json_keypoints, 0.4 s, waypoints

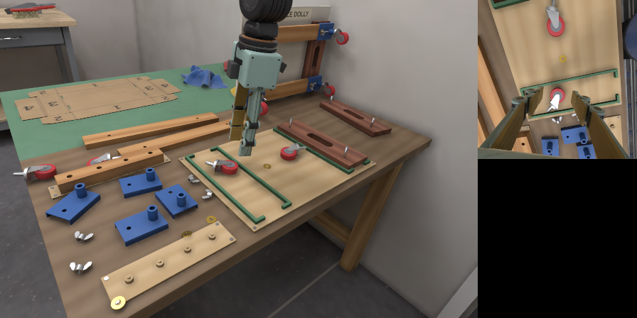R 889 123 907, 3 8 -100, -94 35 0, 74. Base. Camera 357 581 1297, 64 -55 -54, -62 -79 7
{"arm": {"points": [884.9, 113.5, 1026.9, 932.8, 107.0, 907.6, 845.1, 139.3, 907.2]}, "base": [0.0, 0.0, 0.000]}

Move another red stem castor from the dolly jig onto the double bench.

{"arm": {"points": [887.8, 128.8, 1027.1, 936.4, 128.3, 907.8, 846.6, 154.4, 907.8]}}
